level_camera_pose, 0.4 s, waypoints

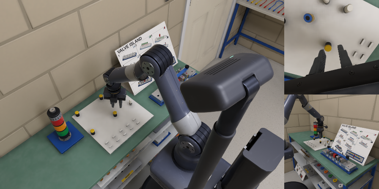R -136 1013 786, 1 100 1, 100 -1 -10, 31. Base. Camera 1904, 0 76 65, 100 0 0
R466753446501600501600499490031 B500500500

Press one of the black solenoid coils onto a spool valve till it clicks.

R462761445500600501600500495031
